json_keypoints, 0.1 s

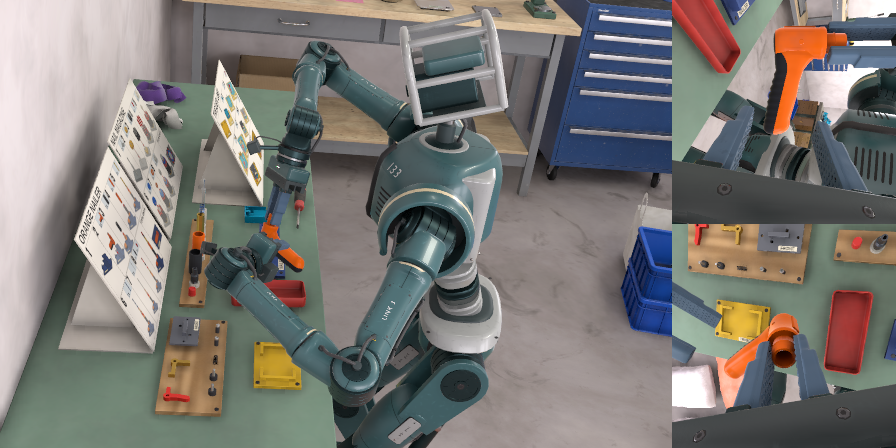R 357 57 1056, 18 31 -93, 49 -85 -19, 20. L 334 167 1025, -32 -88 -36, -39 -23 89, 55. Base. Camera 168 1683 1961, 3 -87 -48, -99 -9 11
{"right": {"points": [336.1, 20.1, 1168.4, 347.4, 74.2, 1060.0, 367.1, 40.1, 1052.4]}, "left": {"points": [372.2, 272.5, 1069.0, 319.4, 158.8, 1058.8, 348.8, 176.1, 991.7]}, "base": [0.0, 0.0, 0.000]}

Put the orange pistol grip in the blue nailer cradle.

{"right": {"points": [343.3, -15.3, 1157.3, 359.4, 24.5, 1044.8, 367.0, 6.4, 1041.2]}, "left": {"points": [374.4, 277.9, 1071.8, 321.3, 164.3, 1061.5, 350.7, 181.6, 994.5]}, "base": [0.1, 0.0, 0.000]}
